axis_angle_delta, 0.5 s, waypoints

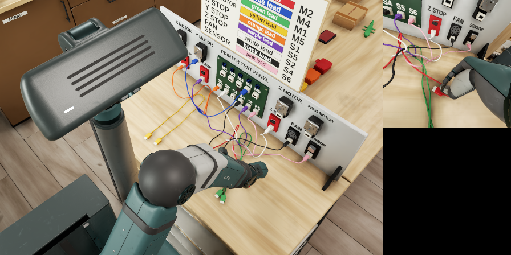R -1 548 21, -33 5 -94, 38 92 -9, 0, tips 17 38 121, 17 55 122, 7 43 65. Base. Camera 296 27 1009, -45 42 -78, 69 73 -1

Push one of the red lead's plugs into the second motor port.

position: -0.2 -0.5 0.0; rotation: -1.00 0.01 0.00 2.9; thumb: 0.0 0.2 0.1; index: 0.0 -0.3 0.1; middle: 0.0 0.1 -0.4
